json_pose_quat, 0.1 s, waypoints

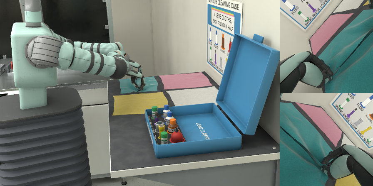R 496 112 11, 4 -1 -100, 97 -24 4, 0, tips 13 40 101, 19 47 104, 2 45 104. L 541 297 11, 4 -1 -100, -97 24 -4, 0, tips 11 -37 102, 18 -41 103, 4 -44 103. Base. Camera 22 -1481 591, 27 90 -34, 95 -31 -7
{"right": {"position": [0.496, 0.112, 0.011], "rotation": [0.015, 0.788, 0.616, 0.013], "gripper": 0.000, "thumb": [0.013, 0.040, 0.101], "index": [0.019, 0.047, 0.104], "middle": [0.002, 0.045, 0.104]}, "left": {"position": [0.541, 0.297, 0.011], "rotation": [0.011, -0.618, 0.786, -0.015], "gripper": 0.000, "thumb": [0.011, -0.037, 0.102], "index": [0.018, -0.041, 0.103], "middle": [0.004, -0.044, 0.103]}, "base": [0.000, 0.000, 0.000]}

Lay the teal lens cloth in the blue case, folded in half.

{"right": {"position": [0.496, 0.112, 0.012], "rotation": [0.014, 0.787, 0.616, 0.010], "thumb": [0.017, 0.063, 0.087], "index": [0.016, 0.028, 0.095], "middle": [0.004, 0.036, 0.099]}, "left": {"rotation": [0.007, -0.622, 0.783, -0.011], "thumb": [0.017, -0.064, 0.086], "index": [0.016, -0.024, 0.093], "middle": [0.004, -0.035, 0.099]}, "base": [0.000, 0.001, 0.000]}
